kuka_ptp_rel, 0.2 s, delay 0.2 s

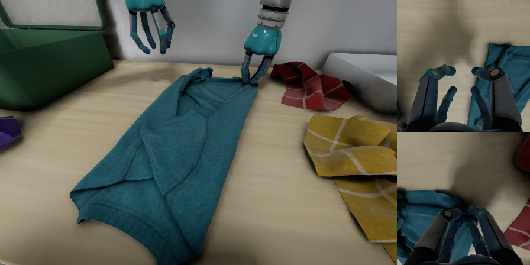R joints 82 28 -76 61 -93 76 14, 581 -103 819, 5 10 -99, -83 -55 -9, 1, tips 0 -7 125, 9 0 124, 0 7 125, -9 0 125. L joints 82 38 -65 73 -99 86 1, 585 156 900, 13 -5 -99, 64 -75 13, 44, tips 0 29 123, 28 0 124, 0 -28 123, -28 0 123. Torso joints 384. Base. Head 5 42. Camera 161 7 982, 74 7 -67, 9 -100 0

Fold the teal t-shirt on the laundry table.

R: PTP_REL {A1 0.71, A2 0.26, A3 -0.01, A4 0.52, A5 0.08, A6 0.79, A7 0.45}
R: GRIP(0.0)
L: PTP_REL {A1 0.00, A2 0.04, A3 0.01, A4 0.12, A5 -0.01, A6 0.02, A7 0.08}
L: GRIP(43.7)
